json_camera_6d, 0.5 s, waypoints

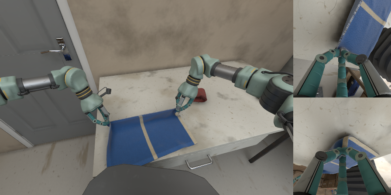R 169 57 648, -26 83 50, 40 56 -72, 0, tips 0 -6 147, 5 2 147, -9 7 148. L -192 114 585, 40 81 44, 86 -17 -47, 0, tips 0 4 147, 9 -7 149, -5 -4 148. Base. Head 6 42. Camera 1331, 0 -74 -67
{"right": {"position": [0.169, 0.057, 0.648], "rotation": [0.878, -0.011, 0.479, 0.401, 0.563, -0.722], "gripper": 0.000, "thumb": [0.000, -0.006, 0.147], "index": [0.005, 0.002, 0.147], "middle": [-0.009, 0.007, 0.148]}, "left": {"position": [-0.192, 0.114, 0.585], "rotation": [0.310, -0.567, 0.764, 0.865, -0.166, -0.474], "gripper": 0.000, "thumb": [0.000, 0.004, 0.147], "index": [0.009, -0.007, 0.149], "middle": [-0.005, -0.004, 0.148]}, "base": [0.000, 0.000, 0.000], "head": [0.104, 0.733]}

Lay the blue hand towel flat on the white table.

{"right": {"position": [0.160, 0.056, 0.699], "rotation": [0.914, 0.014, 0.405, 0.326, 0.569, -0.755], "gripper": 0.040, "thumb": [0.000, 0.022, 0.127], "index": [-0.028, -0.016, 0.116], "middle": [0.026, -0.015, 0.116]}, "left": {"position": [-0.201, 0.114, 0.635], "rotation": [0.233, -0.527, 0.818, 0.886, -0.232, -0.402], "gripper": 0.046, "thumb": [0.000, -0.025, 0.126], "index": [-0.028, 0.016, 0.115], "middle": [0.031, 0.018, 0.114]}, "base": [0.000, 0.000, 0.000], "head": [0.104, 0.733]}
